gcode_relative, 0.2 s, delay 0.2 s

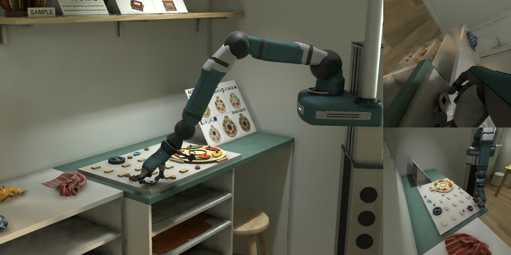R 693 160 25, 26 -29 -92, 74 67 -1, 25, tips 16 20 107, 16 74 108, 6 44 72. Base. Camera 355 1946 676, 10 -97 -24, -99 -10 0

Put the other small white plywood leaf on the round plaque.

G91 G1 X-0.4 Y0.3 Z2.7 A1.4 B1.2 C-2.0 S23.9
M100 (index) 0.1 1.1 0.0
